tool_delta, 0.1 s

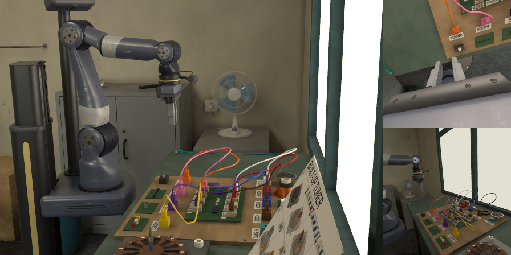R -68 327 1589, 4 100 -1, -15 -1 -99, 24. Base. Camera 1317, 0 22 98, 100 2 0

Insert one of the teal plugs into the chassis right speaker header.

R503447502506493499500 B500500500
